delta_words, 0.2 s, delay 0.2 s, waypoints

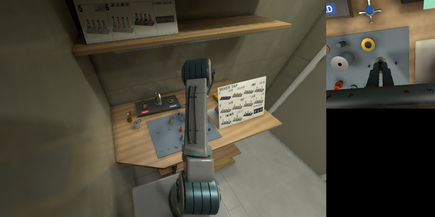R 244 677 653, -1 100 0, 96 1 29, 7. Base. Head -17 46. Camera 772, 0 72 70, 100 0 0

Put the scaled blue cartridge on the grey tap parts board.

R right 4 down 38 near 3 tipaway 0 close 7 B500500500
